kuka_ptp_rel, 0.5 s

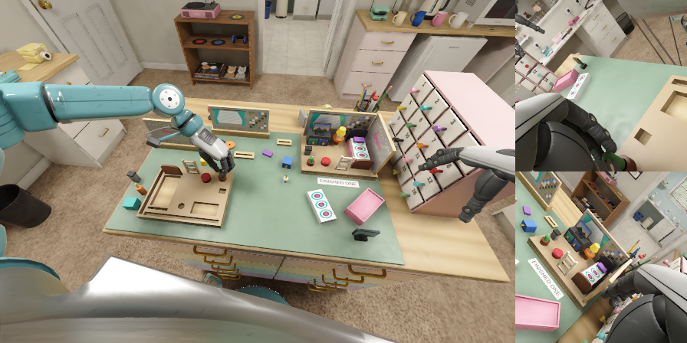R joints 94 85 -84 133 -107 61 -147, 416 -300 197, 0 0 -100, 94 34 0, 96, tips 15 -12 123, 21 106 124, 4 106 125. L joints 92 57 -105 100 123 -53 -72, 431 206 76, 1 -3 -100, 13 99 -3, 5, tips 15 -36 124, 24 -58 125, 7 -56 125. Torso joints 318. Base. Head 14 54. Camera 135 18 524, 57 14 -81, 24 -97 0

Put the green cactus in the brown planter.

L: PTP_REL {A1 -0.91, A2 -0.31, A3 0.02, A4 -0.56, A5 -0.16, A6 0.49, A7 -0.59}
L: GRIP(0.0)
